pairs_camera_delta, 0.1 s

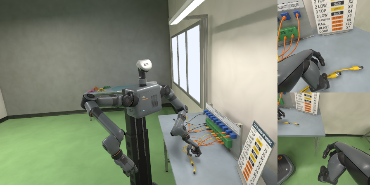R -61 456 1005, -1 81 59, 83 34 -44, 12, tips 18 26 107, 26 66 109, 6 44 75, -13 40 67. L 421 496 1336, -12 97 -21, -99 -12 2, 12, tips 17 -27 108, 26 -66 109, 6 -44 75, -13 -40 67. Base. Camera 849, -9 -97 -22

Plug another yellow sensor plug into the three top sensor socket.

R: position x=+0 y=+0 z=+0 grip=+1 thumb thumb_x=+0 thumb_y=+0 thumb_z=+0 index index_x=+0 index_y=+0 index_z=+0 middle middle_x=+0 middle_y=+0 middle_z=-1 ring ring_x=+0 ring_y=+0 ring_z=+1 | L: position x=-3 y=+5 z=-4 grip=+1 thumb thumb_x=+0 thumb_y=+0 thumb_z=+0 index index_x=+0 index_y=+0 index_z=+0 middle middle_x=+0 middle_y=+0 middle_z=+0 ring ring_x=+0 ring_y=+0 ring_z=+0 | base forward=+0 left=+0 turn_left=+0.0
